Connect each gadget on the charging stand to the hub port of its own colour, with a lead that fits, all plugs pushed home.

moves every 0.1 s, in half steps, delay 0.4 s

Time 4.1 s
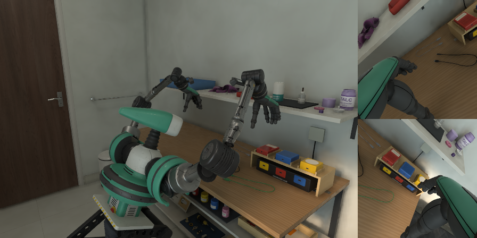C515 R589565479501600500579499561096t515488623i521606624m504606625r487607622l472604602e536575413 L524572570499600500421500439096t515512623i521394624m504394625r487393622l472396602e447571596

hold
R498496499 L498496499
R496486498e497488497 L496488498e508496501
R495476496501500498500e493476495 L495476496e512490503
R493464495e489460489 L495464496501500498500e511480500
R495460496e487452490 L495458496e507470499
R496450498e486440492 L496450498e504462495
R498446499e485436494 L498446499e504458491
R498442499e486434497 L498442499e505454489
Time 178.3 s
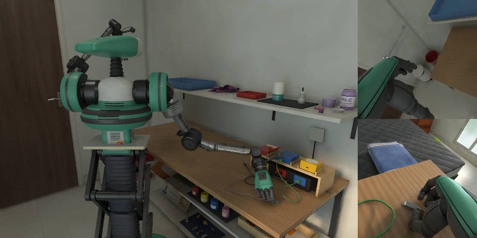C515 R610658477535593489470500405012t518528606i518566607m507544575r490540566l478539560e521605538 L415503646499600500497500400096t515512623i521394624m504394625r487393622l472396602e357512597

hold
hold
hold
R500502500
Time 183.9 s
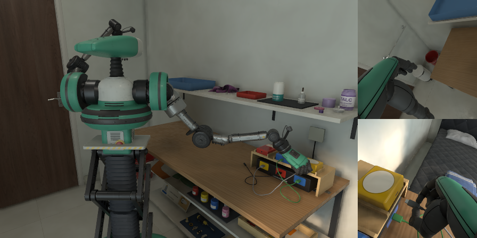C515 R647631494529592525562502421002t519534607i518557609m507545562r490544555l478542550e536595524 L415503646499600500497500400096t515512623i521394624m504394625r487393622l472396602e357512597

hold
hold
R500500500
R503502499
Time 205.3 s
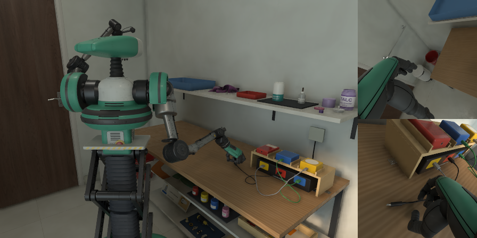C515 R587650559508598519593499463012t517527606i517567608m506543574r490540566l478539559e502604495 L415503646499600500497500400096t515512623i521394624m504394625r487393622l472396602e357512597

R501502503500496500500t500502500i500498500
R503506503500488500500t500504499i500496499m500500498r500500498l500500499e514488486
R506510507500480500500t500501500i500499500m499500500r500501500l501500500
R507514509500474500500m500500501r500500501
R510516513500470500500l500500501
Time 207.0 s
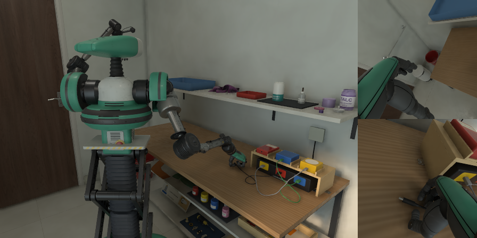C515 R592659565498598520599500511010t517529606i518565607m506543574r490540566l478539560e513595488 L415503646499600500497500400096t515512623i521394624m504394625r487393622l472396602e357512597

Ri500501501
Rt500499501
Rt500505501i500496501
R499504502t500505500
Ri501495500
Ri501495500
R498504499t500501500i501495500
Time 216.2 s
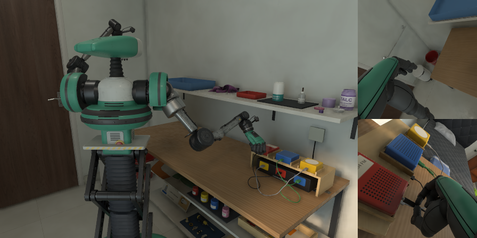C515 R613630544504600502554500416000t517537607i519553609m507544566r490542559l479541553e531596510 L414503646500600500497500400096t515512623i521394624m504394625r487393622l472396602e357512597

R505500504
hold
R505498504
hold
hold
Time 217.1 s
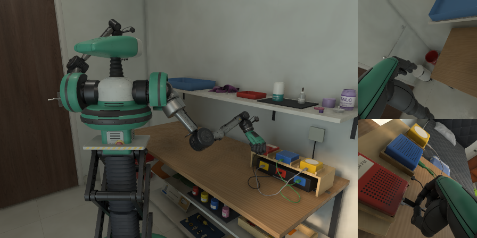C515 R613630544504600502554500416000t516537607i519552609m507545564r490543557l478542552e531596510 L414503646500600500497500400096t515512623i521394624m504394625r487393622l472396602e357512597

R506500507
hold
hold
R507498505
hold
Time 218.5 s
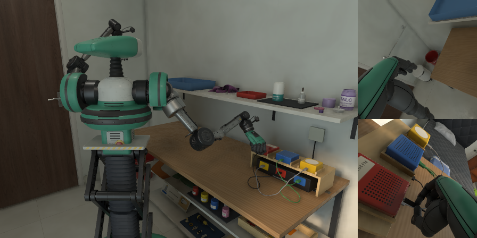C515 R613630544504600502554500416000t516537607i519553609m507545564r490543557l478542552e532596511 L414503646500600500497500400096t515512623i521394624m504394625r487393622l472396602e357512597

Rt501493500i499508499m500499504r500500502l500499501
R496504498t501496500m500500506l501498505
R496502498t501499500i499504499m499500506r500497504
R497502497t501502500m499500506r500499503l500499502
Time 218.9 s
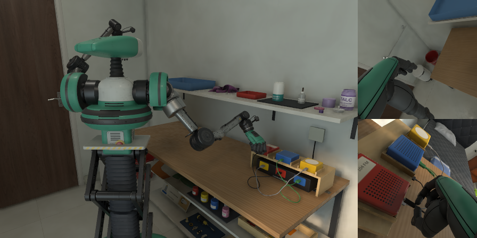C515 R613630545505600502554500416000t516535607i519555610m507545564r490543557l478542552e531596511 L415503646499600500497500400096t515512623i521394624m504394625r487393622l472396602e357512597

R499500497i500500499m500500502l500500502
Rm500500502r500500502
Rt500502500i500496500m500500502r500499504l501500503
Rt500504500i501495500r500499504
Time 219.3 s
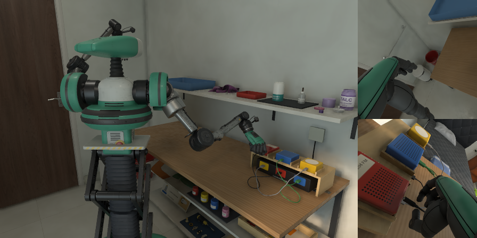C515 R612631544505600502554500416007t517531607i518562609m506544571r490541561l479539556e531596510 L415503646499600500497500400096t515512623i521394624m504394625r487393622l472396602e357512597

Ri501495500
Rt500503500i501494500m500500501
Ri500495500
Rt500502499i500495499
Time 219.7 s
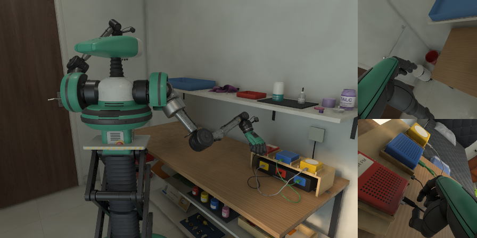C515 R612631544504600502554500416003t517534607i518560608m506544573r490540565l479539559e531596510 L415503646499600500497500400096t515512623i521394624m504394625r487393622l472396602e357512597

Rt500502499i500496499
Rt500503500
Rt500500499i500498499
Rt501505496i501494496m500500498r500500498l500500498
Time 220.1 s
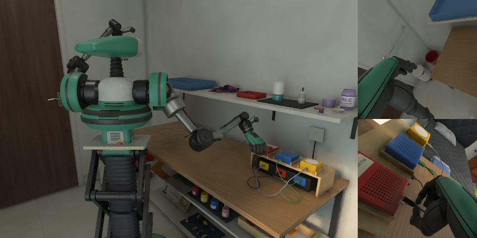C515 R612631544504600502554500416000t517537607i519554608m506544574r490540566l479539559e531596510 L415503646499600500497500400096t515512623i521394624m504394625r487393622l472396602e357512597

Rt501509494i502490493m500500497r500500497
Rm500500497r500500497l501500497
Rt501511494i502489493m500500497r500500497
Rm500500497r500500497l501500498
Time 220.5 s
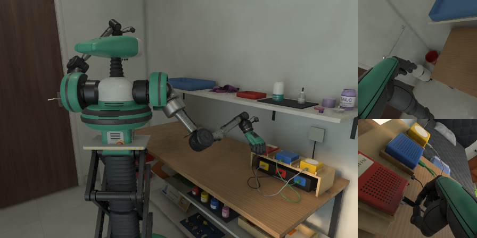C515 R612631544504600502554500416000t517537607i519553608m506544574r490540566l479539559e531596510 L415503646499600500497500400096t515512623i521394624m504394625r487393622l472396602e357512597

Rm500500497r500500497l500500498
Rm500500497r500500497l500500498
hold
Rm500500497r500501497l500501498
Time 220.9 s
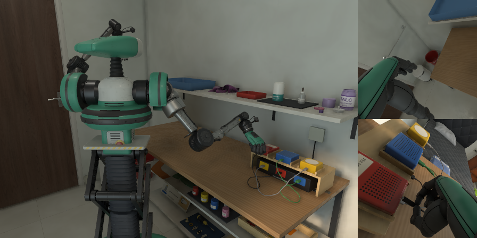C515 R612631544505600502554500416000t518537606i520552608m506544569r490540562l479539556e531596510 L414503646499600500497500400096t515512623i521394624m504394625r487393622l472396602e357512597

R501500503
R503500503m500500497l500501498
R505500504m500501498r499501499
R507498505
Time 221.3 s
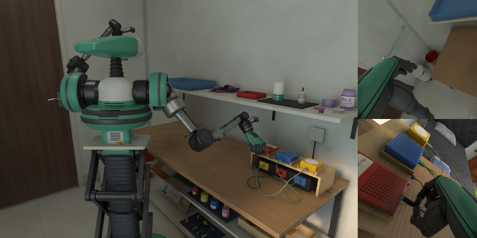C515 R612631544505600502554500416000t518537606i520552608m506544566r491540558l479540553e531596510 L414503646499600500497500400096t515512623i521394624m504394625r487393622l472396602e357512597

R508500506
R508500506t503512493r500502499l500501499
R510500508
R510498508
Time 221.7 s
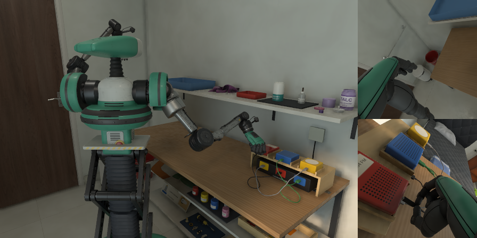C515 R613631544504600502554500416000t517537607i520552608m506545563r490541557l479541552e531596510 L414503646500600500497500400096t515512623i521394624m504394625r487393622l472396602e357512597

R511496509
R511496509
R512498512
hold
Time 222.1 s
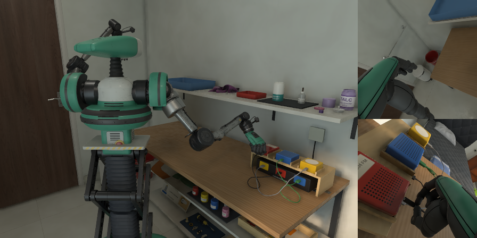C515 R613631544504600502554500416000t517537607i520552608m506545563r490543556l478542551e532596511 L414502646500600500497500400096t515512623i521394624m504394625r487393622l472396602e357512597

hold
hold
Rt503513492i502487490
R512496512t504514491i503485489
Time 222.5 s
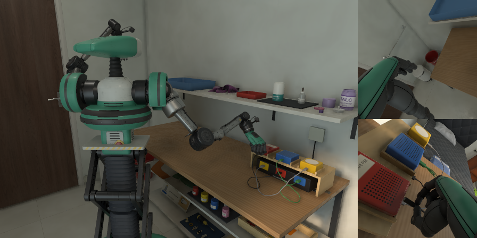C515 R613631544504600502554500416000t516537606i519553609m506545563r490543556l478542551e532596511 L414502645500600500497500400096t515512623i521394624m504394625r487393622l472396602e357512597

R514496512t504515491i503484489
R514498512
R514498514i504484488
R514496514
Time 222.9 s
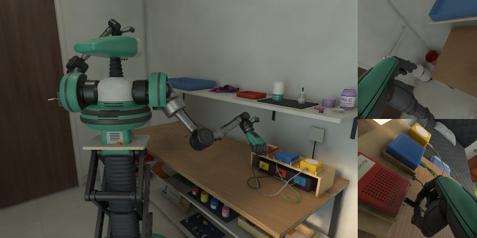C515 R614631544504600502554500416000t515538606i519553609m506545563r490543556l478542551e532596512 L414502645500600500497500400096t515512623i521394624m504394625r487393622l472396602e357512597

hold
hold
hold
R514498514
R515498517
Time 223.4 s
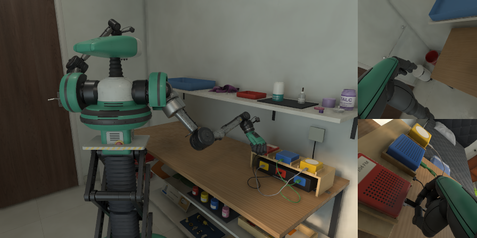C515 R614631544504600502554500416000t514538606i519553609m506545563r490543556l478542551e532595512 L414502645500600500497500400096t515512623i521394624m504394625r487393622l472396602e357512597

hold
R516496519
hold
R518496520
hold
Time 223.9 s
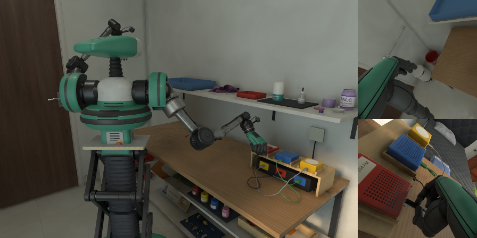C515 R614631545504600502553500415000t513538606i519553609m506545563r490543556l478542551e533595512 L414502645500600500497500400096t515512623i521394624m504394625r487393622l472396602e357512597

hold
hold
R514496519500498500500t509518488i505481485
R516496519497498503500t509519487i505480484
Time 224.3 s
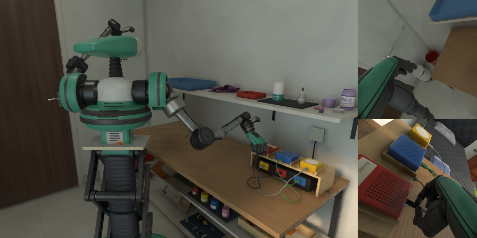C515 R615631545504600502553500415000t511538607i519553610m506545563r490543556l478542551e533595513 L414502645500600500497500400096t515512623i521394624m504394625r487393622l472396602e357512597

R518496520496498505500
R517496522496498505500
R517496522
R517494522499498502500
R517496522499498502500
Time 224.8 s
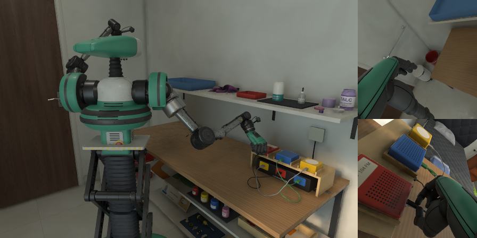C515 R615631545502600501553499415000t511538606i519553610m506545563r490543556l478542551e534594514 L414502645500600500497500400096t515512623i521394624m504394625r487393622l472396602e357512597

R519496523
hold
R517494522500496500500
hold
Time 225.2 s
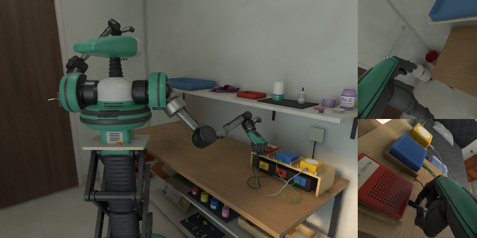C515 R615631545499600499553499415000t510538606i519554610m506545563r490543556l478542551e536594515 L414502645500600500497500400096t515512623i521394624m504394625r487393622l472396602e357512597

hold
hold
R512496518t511517489i505481485
R508496512t511516490i505482486
R505498509
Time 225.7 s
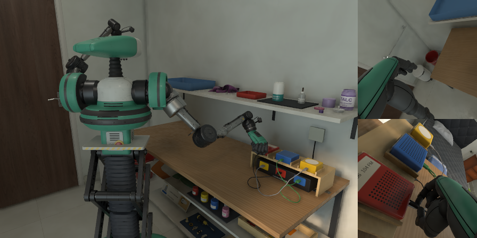C515 R615631545498600498553500415000t509539606i519554610m506545563r490543556l478542551e536593516 L414502645500600500497500400096t515512623i521394624m504394625r487393622l472396602e357512597

R501498507t508512493i503486490
R500498506t502504498i501495497
R500498506t499500500i500501500
R500498504498500499500t499499500
R497500501499502497500t500498500i500501500
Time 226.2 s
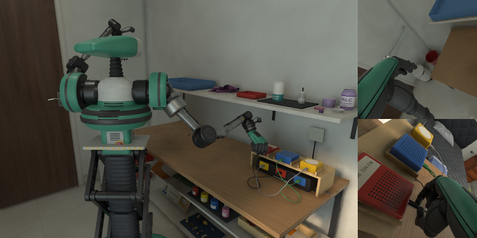C515 R615631545499600499554500416000t509538606i519554610m506545563r490543556l478542551e535594515 L414502646500600500497500400096t515512623i521394624m504394625r487393622l472396602e357512597

R493500497502506496500t501497500i500502500
R487500490504510495500t502494500i499506499m500500502r500499501l500499501
R487498490505512493500t505494501i499508498m500499506r500499502
R489498491505510493500t506497500i499505498m500500506r500498506l501498505
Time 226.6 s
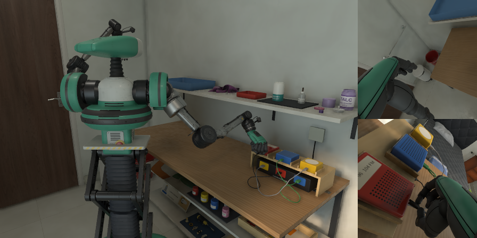C515 R615631546500600498553499415000t508537606i518556610m506545563r490543556l478542551e535594515 L414503646499600500498500400096t515512623i521394624m504394625r487393622l472396602e357512597

R493498495502508494500t506500500i500501499m500500506r500499504l501499504
R497500497501504498500m500500505r500499507
Rm500499504l500499504
Rt501503500i500497500m500499503l500499504
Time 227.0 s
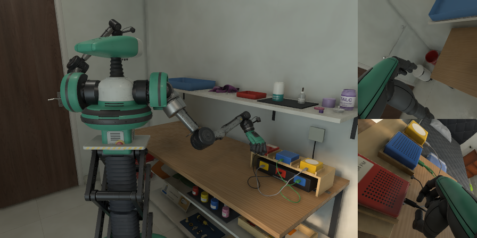C515 R613630544504600502547499412007t513531607i518563608m506544568r490542559l478540553e532596513 L414503646499600500497500400096t515512623i521394624m504394625r487393622l472396602e357512597

Rt501504500i501495500
Ri501495500r500500501
Ri501495500
Rt500502500i500495500
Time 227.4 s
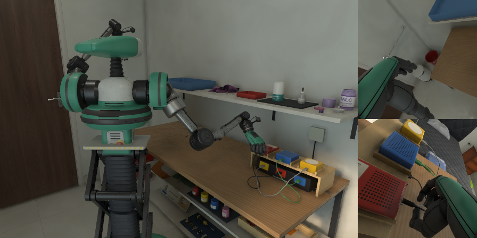C515 R612631544505600502546499411003t517533607i518561608m506543574r490540565l478539559e532596513 L415503646499600500497500400096t515512623i521394624m504394625r487393622l472396602e357512597

Ri500495500
Rt500502500i500495500
Rt500498499i500499499
Rt501503497i501495496m500501499r500500499l501500499
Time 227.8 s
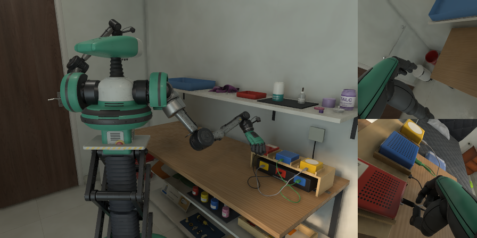C515 R612631544505600502546499411000t517536607i519555608m506543574r490540566l478539559e532596513 L414503646499600500497500400096t515512623i521394624m504394625r487393622l472396602e357512597

Rt501509494i502491493m500500497r500500497l501500497
Rt502513493i503488492m500500497
Rm500500497r500500497l501500497
Rt502514492i502487492m500500497r500500497
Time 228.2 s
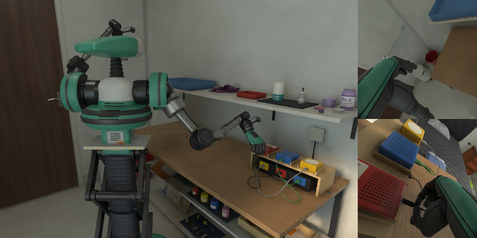C515 R612631544505600502546499411000t517536606i519552608m507543573r490540566l479539559e532596513 L415503646499600500497500400096t515512623i521394624m504394625r487393622l472396602e357512597

Rt502515492m500500497r500500497l500501498
Ri503487491m500500497r500500497l500500498
Rm500500497r500500497l500500498
hold
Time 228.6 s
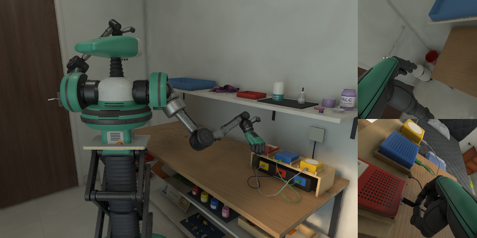C515 R612631544505600502546499411000t517536606i519552608m507543570r490540562l479539555e531596513 L414503646499600500497500400096t515512623i521394624m504394625r487393622l472396602e357512597

R502498501t502515491i503486490m500500497r500501498l500501498
R503496499
R504494500
R506494500t502516491m500501498r499501499l500501499
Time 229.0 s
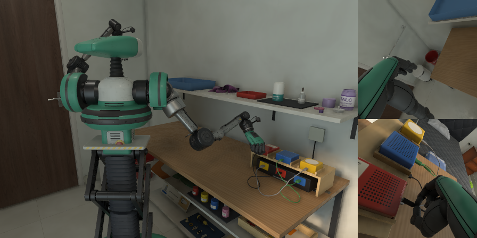C515 R612631544505600502546499411000t517537607i519552608m507543566r491540559l479539553e532596513 L414503646499600500497500400096t515512623i521394624m504394625r487393622l472396602e357512597

R507496503
R508498506
R508498506m500501500r500501499l500501500
R510498506e508492501
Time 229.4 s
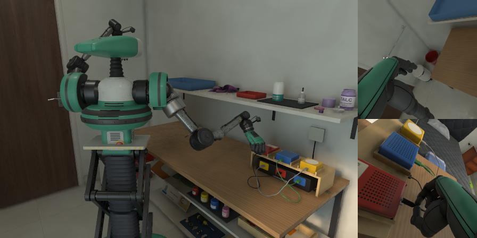C515 R613630544505600502546499411000t517537607i519552608m507544564r490541557l479540551e532596513 L414503646500600500497500400096t515512623i521394624m504394625r487393622l472396602e357512597

hold
hold
hold
hold
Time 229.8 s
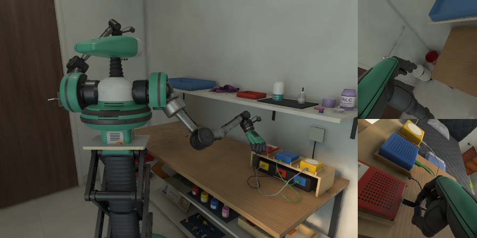C515 R613630544505600502546499411000t515538606i519552609m507545563r490542556l478542551e533596513 L414503646500600500497500400096t515512623i521394624m504394625r487393622l472396602e357512597

R508498508t505516490i503484488
R509498510t505517490i504484488
R511498511
R511498511
R512498512
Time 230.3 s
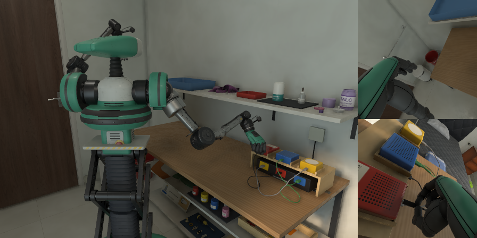C515 R613630544505600502546499411000t514538606i519552609m507545563r490542556l478542551e533595513 L414503646500600500497500400096t515512623i521394624m504394625r487393622l472396602e357512597

hold
R512498512
hold
R507498509
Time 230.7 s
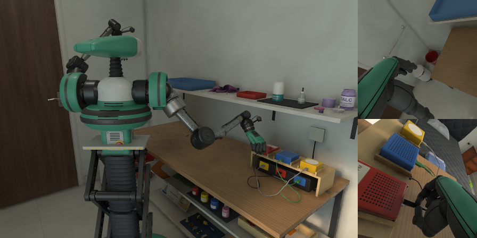C515 R613630544505600502545499411000t514538607i519552609m507545563r490542556l478542551e533595514 L414502645500600500497500400096t515512623i521394624m504394625r487393622l472396602e357512597

hold
hold
R504498506t506515491i504485489m500500501
R502498505t505506497i502495494m500498503r500498502l500499501
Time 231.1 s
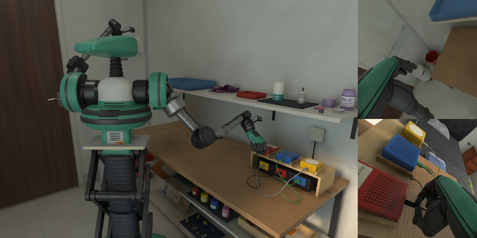C515 R614630545504600502545499411000t514538607i519552609m507545563r490542556l478542551e534595514 L414503646500600500497500400096t515512623i521394624m504394625r487393622l472396602e357512597

R501498503t504496500i499507498m500499506r500498507l500499504
R501498503t503492500i498511499m500500506r500498509l501498505
R499498502t502490501i498511500m499500506
R498498499t501493500i499506500m499500502r500501503
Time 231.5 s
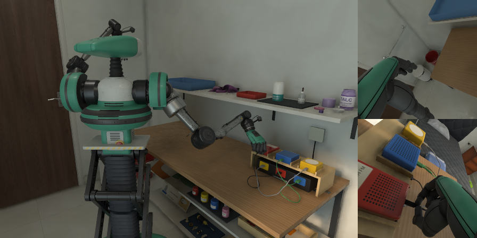C515 R614630545505600502546499411000t514538607i519553609m507545564r490542557l478542551e534595514 L414503646500600500497500400096t515512623i521394624m504394625r487393622l472396602e357512597

R497494497t501498500m500500502r500500501l500500502
R495488496t500501500m500500503r500500501
R484480487t500501500l500500502
R469474474l500500502
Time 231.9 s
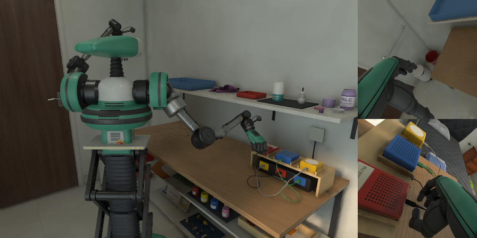C515 R614629545505600502546499411010t518529607i518565608m506544571r490540565l479540556e533595514 L415503646499600500497500400096t515512623i521394624m504394625r487393622l472396602e357512597

R446470447m500500501
R430466428
R431464422l501499501e429534462
R444464427e420554517
